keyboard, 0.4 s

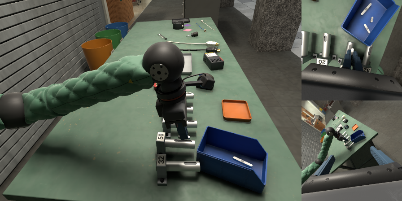R 55 107 -78, 19 48 86, 82 40 -41, 110. L 55 368 361, 21 98 -3, -14 0 -99, 7. Camera 454, -5 57 82, 100 9 0

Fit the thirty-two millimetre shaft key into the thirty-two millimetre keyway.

L> d4 r12 s26 i1 q3 j6 x7
